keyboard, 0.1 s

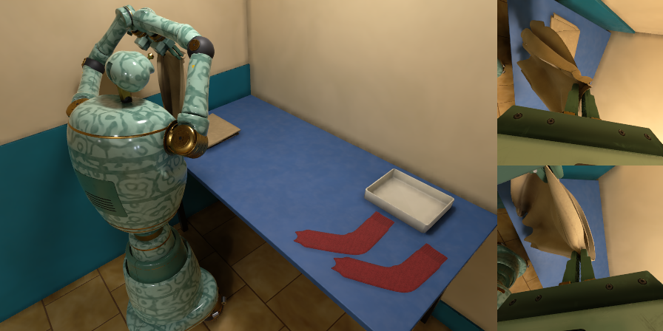R -312 464 1397, 40 80 44, 61 -59 52, 5. L -400 475 1493, 49 80 35, 58 -60 55, 8. Base. Camera 1778, -2 61 80, 100 4 0

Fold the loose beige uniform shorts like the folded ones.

R> d3 f4 w3 j1 x5 L> d3 f5 w2 j1 x4
